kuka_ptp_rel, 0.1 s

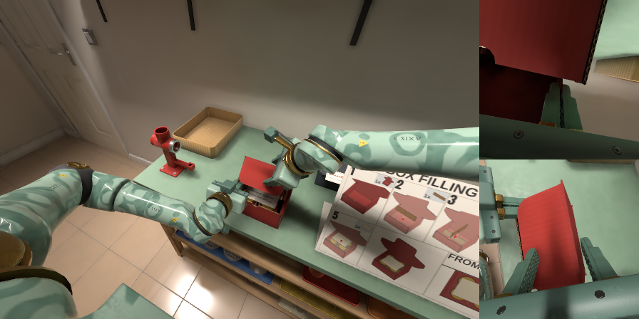R joints 109 7 -114 92 -115 43 -9, 512 109 195, 34 48 -81, 93 -2 38, 58. L joints 55 51 -93 120 -5 -85 126, 509 203 111, 96 -2 -29, 2 100 -1, 2. Torso joints 338. Base. Head 25 43. Camera 141 35 580, 67 31 -68, 43 -90 0

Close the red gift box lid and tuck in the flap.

R: PTP_REL {A1 -0.65, A2 -0.12, A3 -0.18, A4 -0.87, A5 0.15, A6 -0.42, A7 -0.59}
R: GRIP(57.8)
L: GRIP(0.0)
